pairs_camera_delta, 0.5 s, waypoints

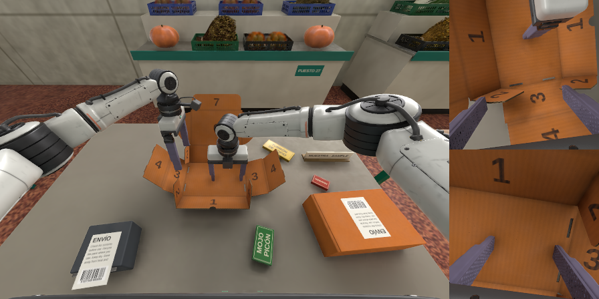R 10 111 632, 0 67 75, 100 0 0, 100. L -159 17 594, 4 79 61, -1 61 -79, 128. Base. Head 0 48. Camera 557, 0 -67 -74

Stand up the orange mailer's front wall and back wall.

R: position x=+1 y=+16 z=+14 rotation rx=-0.1 ry=-0.4 rz=-0.4 grip=+1 | L: position x=+1 y=+50 z=-30 rotation rx=-2.8 ry=+1.2 rz=+1.4 | base forward=+0 left=+0 turn_left=+0.0
